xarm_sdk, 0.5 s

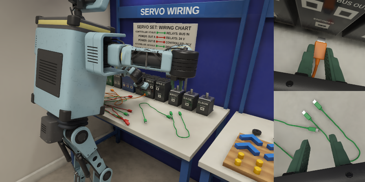R 394 -405 222, 30 5 -95, 14 -99 -1, 36. L 545 -67 57, 57 1 -82, 1 -100 0, 20. Base. Camera -542 -872 566, 73 60 -34, 64 -77 2
right.set_servo_cartesian([394.3, -405.1, 221.7, -179.6, -17.9, 7.7])
right.set_gripper_position(280)
left.set_servo_cartesian([544.7, -66.6, 56.7, -179.9, -34.4, 0.5])
left.set_gripper_position(152)
base.move(0.0, 0.0, 0.0)

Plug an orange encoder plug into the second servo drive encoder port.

right.set_servo_cartesian([394.2, -405.0, 221.8, -179.6, -17.9, 7.7])
left.set_servo_cartesian([566.0, -61.7, 53.7, -180.7, -34.6, 0.0])
left.set_gripper_position(0)
base.move(0.0, 0.2, 0.0)
